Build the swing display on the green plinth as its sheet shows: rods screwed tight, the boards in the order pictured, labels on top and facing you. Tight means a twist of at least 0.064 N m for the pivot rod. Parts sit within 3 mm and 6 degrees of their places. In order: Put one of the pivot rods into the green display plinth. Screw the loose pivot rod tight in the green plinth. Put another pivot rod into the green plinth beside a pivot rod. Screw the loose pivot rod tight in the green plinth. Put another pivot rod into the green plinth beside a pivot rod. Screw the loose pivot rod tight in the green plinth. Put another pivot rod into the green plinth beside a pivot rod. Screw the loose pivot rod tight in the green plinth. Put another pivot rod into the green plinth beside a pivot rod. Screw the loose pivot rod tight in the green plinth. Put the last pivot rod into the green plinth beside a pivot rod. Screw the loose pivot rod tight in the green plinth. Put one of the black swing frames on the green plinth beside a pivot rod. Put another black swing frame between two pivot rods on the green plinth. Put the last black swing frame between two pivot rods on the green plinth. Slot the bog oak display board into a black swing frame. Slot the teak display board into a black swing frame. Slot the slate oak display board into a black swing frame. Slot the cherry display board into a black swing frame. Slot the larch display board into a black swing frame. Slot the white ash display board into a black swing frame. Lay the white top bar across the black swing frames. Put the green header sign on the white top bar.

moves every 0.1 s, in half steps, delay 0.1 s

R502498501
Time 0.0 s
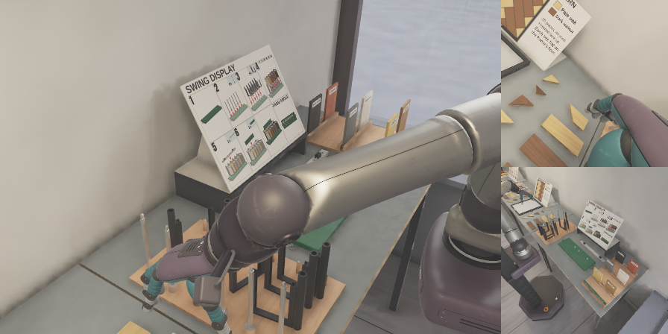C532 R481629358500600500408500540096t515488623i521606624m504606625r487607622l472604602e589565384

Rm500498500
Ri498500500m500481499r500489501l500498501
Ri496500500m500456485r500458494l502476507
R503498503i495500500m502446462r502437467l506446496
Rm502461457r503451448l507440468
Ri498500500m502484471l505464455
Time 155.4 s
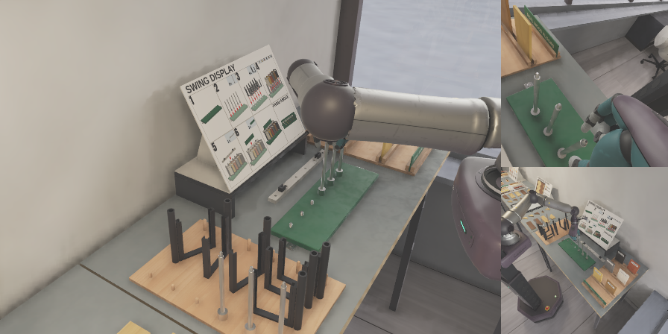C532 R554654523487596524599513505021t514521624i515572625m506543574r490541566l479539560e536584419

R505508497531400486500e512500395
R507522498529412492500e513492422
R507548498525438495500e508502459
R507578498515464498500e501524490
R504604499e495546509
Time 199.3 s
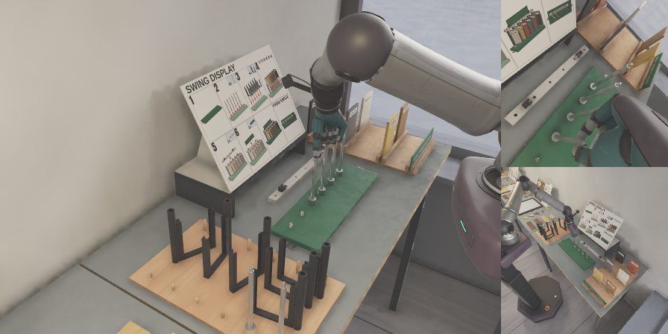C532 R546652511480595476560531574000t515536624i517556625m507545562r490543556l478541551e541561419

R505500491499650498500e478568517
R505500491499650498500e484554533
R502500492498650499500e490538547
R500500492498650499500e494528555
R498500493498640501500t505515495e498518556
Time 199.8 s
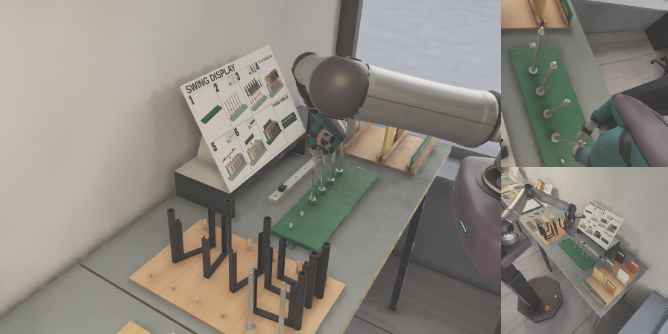C532 R546652510470595506594531485000t515536624i517556625m507545562r490543556l478541551e537573424

R499498496498622501500
R499498498498590501500
R501498498500552500500
hold
R504500501499506502500t506516495i501486495
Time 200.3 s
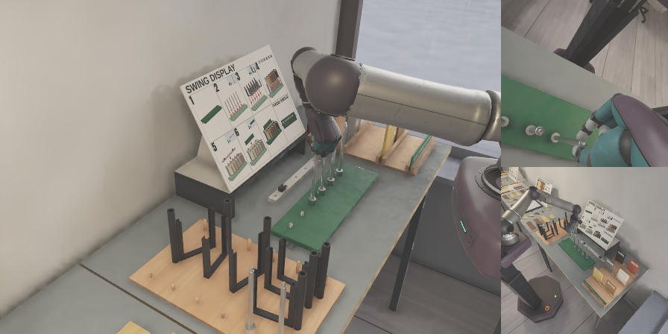C532 R546652510481595524562531428000t515536624i517556625m507545562r490543556l478541551e537574430

hold
hold
Rt504512496i502489496
Rt501504499i501496499
R504498501t499499500i500501500
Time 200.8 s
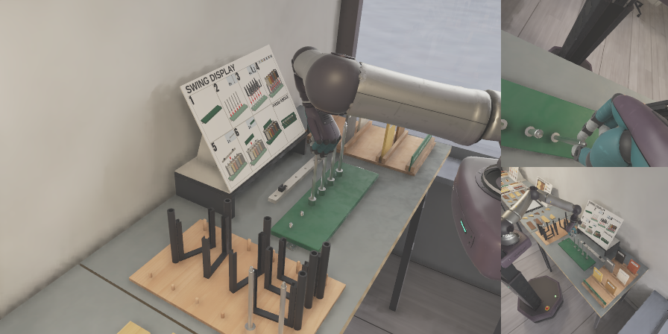C532 R546652510480595524561531427001t516535625i516557626m507545562r490543556l478541551e537573431

Rt500497500i500503500
Rt500495500i499505500
R502500501t500491499i499510499m500499505r500498504l500500503
Rt500494500i499507500m500499504r500499503l500499503
Rt500497500m500499507r500498506l501498506
R502500499500496500500m500500503r500499504
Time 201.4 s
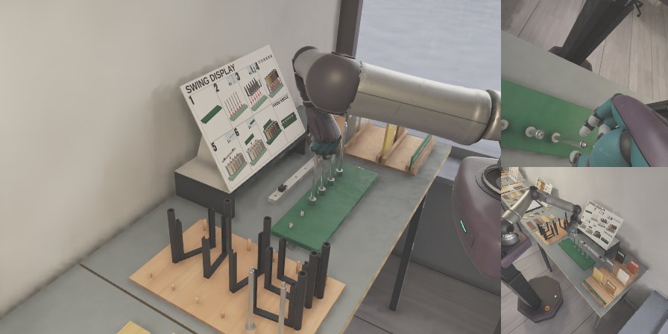C532 R546652510480595524561531427014t515526624i515567625m507544566r490542559l478541554e538573431

R504500501500472500500r500500504l500500503
R504500501500442500500m500500502r500500502l500500502e497504480
R505498504500404500500r500500502
R505498506500376500500r500500502e499494454
R504498507500360500500m499500502r500500502l501500501
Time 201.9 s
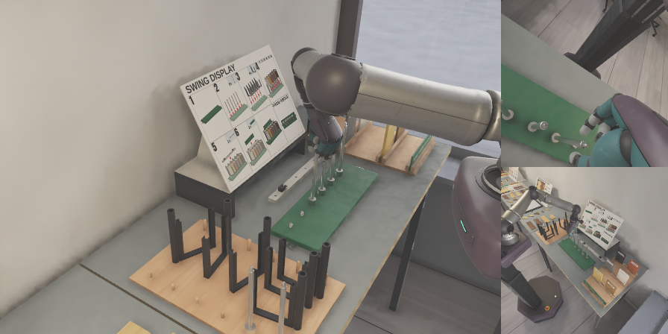C532 R546652510473595515582531452014t515526624i515567626m507544570r490541564l478539559e537573427

R504498507500354500500r500499501e505478449
R502498507500352500500m500500502r500499501
R500498506500350500500m500500502
R498498508502350501500m500500502e520436481
R498500508502350501500
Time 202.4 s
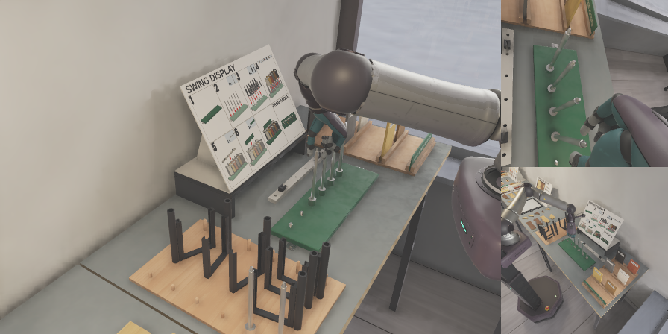C532 R546652510473595484583532546014t515526624i515567626m506543573r490540566l479539560e540564420

R496500505502354501500
R494498505502356501500e550390548
R495498503502358501500
R494496500502358501500e578386590
R494496500502358501500
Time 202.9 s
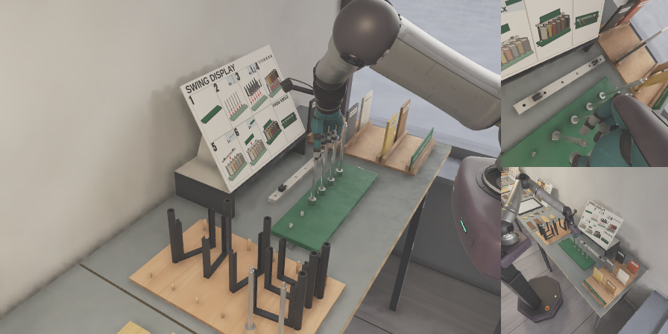C532 R546652511499595468503532595014t515526624i515567626m506543574r490540566l479539560e550543430

R494496498501358502500e591416607
R494496498501356502500
R495496496501352502500
R495496494501350502500e560476585
R498496493499350502500
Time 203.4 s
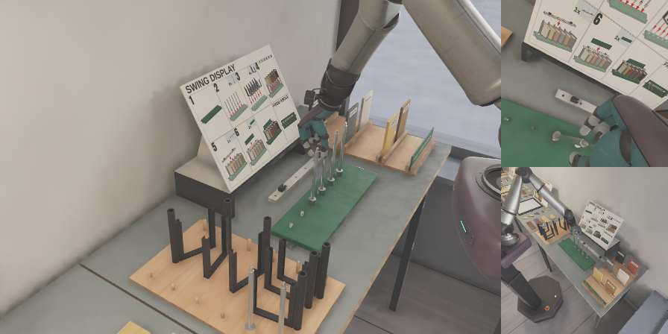C532 R546652511527595483421532552014t515526624i515567626m506543574r490540566l479539560e567530450

R498498491499350502500
R501498490499350502500t500502500i500497500e521510554
R505498491499350502500t500504499i501495499e512516545
R507498492498352501500t500501500i500498500e504518537
R508500494498366501500t499504500i500495500e500518529
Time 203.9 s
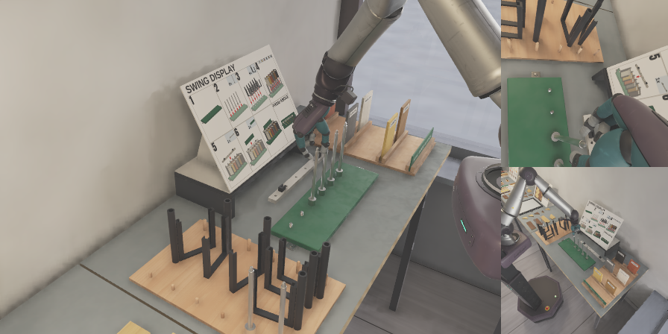C532 R545652510528595515416532457010t515529624i516564625m506543574r490540566l479539560e571531461

R508500494498384499500e498516520
R506500495500420500500t500504500i501494500e497512511
R505498497500456500500t500504500i500494500
R502498499500504500500t500504500i500494500
R499498502500544500500t500504500i500500499
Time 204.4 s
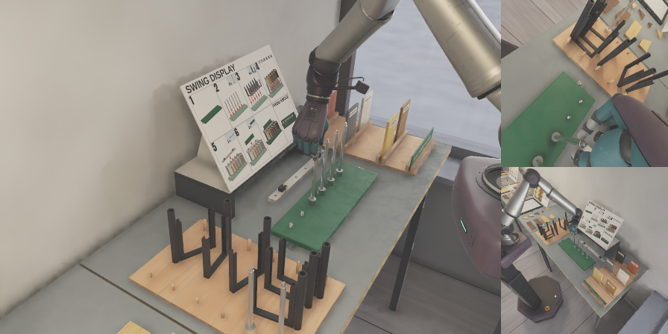C532 R546652510513595528459531414002t515533624i516558626m506543574r490540566l479539560e571533463

R499500504500586500500t500503499i501494498
R498500506500616500500t501508497i502488496m500500498r500500498l500500498e499490481
R498500506500636500500t502513496i503482494m500500497r500500497
R500498508500646500500t503514495i503482493m500500497r500500497l500500497
R502498509500648500500m500500497r500500497e485486454
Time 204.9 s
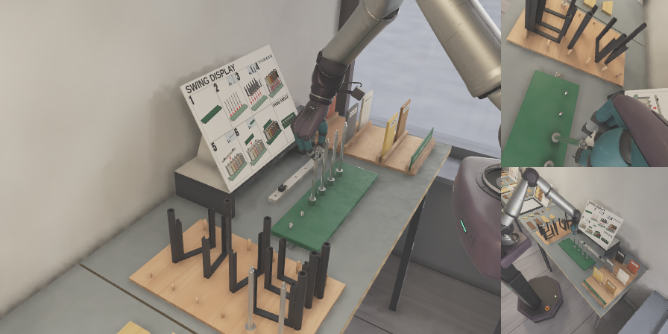C532 R545652510528595513415531458000t514535624i516556626m506543572r490540564l479539558e571531459

R505498510502650501500i503484494m500500497r500500497l501501498e475490444
R506498508502650499500m500500497r500500497l501501498e463498435
R508498507502650499500m500500497r500500497l500501498e454508424
R509500505502648499500e438524413
R511500503502646499500m500500497r500501497l500500498e423544400
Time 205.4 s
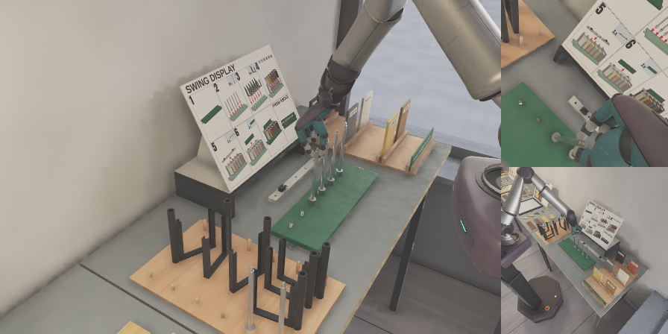C532 R545652511526595482422532554000t514535624i517556626m506544567r490540560l479541554e564531447

R510500501502644499500e412566388
R511500499501644498500t504514495m500500497l500501498e407590385
R511500497501642498500e408610387
R511500497501642498500m500501498r500501499l500501499e417622400
R510500495501642498500e432624419
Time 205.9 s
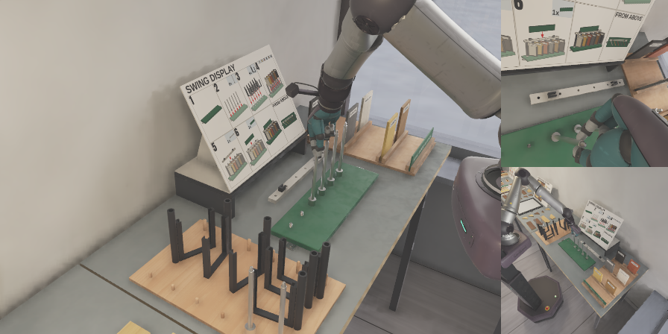C532 R546652511498595468505532595000t515535624i517556626m506544563r490541557l478542552e547548426

R509500492501646498500e447618447
R507500492501648498500r499502499e459606469
R507500492501650498500e470588495
R505500491499650498500e478572512
R503500490498650499500e485554531
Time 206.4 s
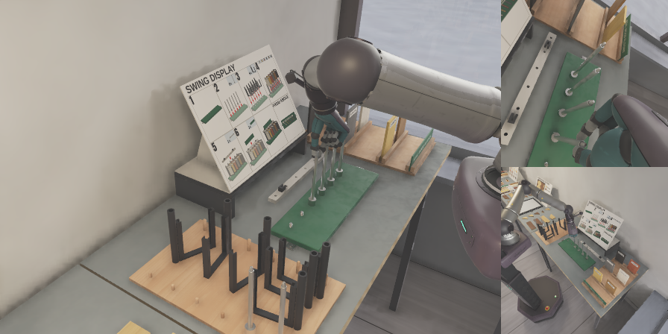C532 R546652511472595486584531545000t514535624i517556626m506545563r490543556l478542551e538568419

R501500490498650499500t506515495e489540543
R500500492498650499500e495526553
R498500491498640499500t509514495i501485494e499516554
R498500493498622501500e501508546
R497498495499592502500t512514495
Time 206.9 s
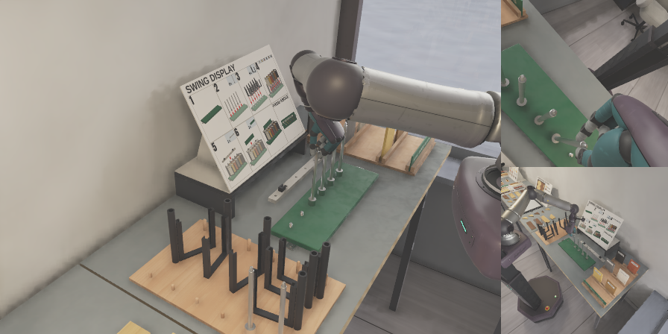C532 R547652510475595517581530451000t510535623i516554625m506545562r490543556l478542551e537574428

R497498497499556502500i502487495
hold
hold
hold
hold
